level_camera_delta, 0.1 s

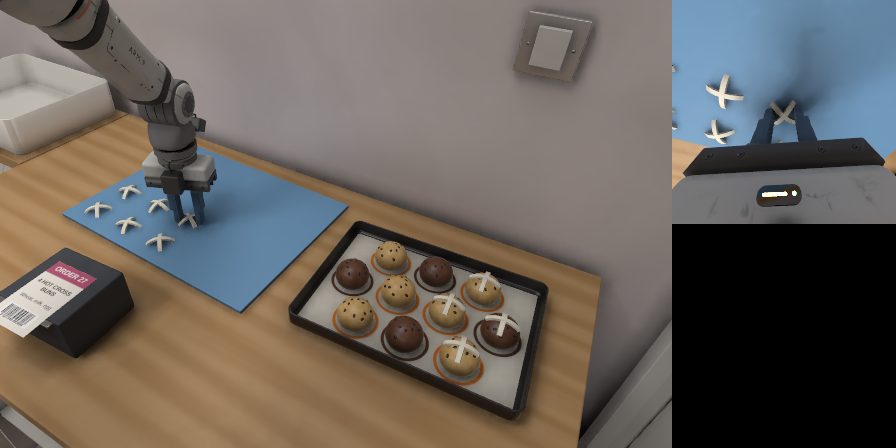R -253 534 674, 0 100 -1, 100 0 -10, 29. Base. Camera 558, 2 63 78, 100 -4 0

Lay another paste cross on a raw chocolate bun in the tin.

R505476496500504500497 B500500500
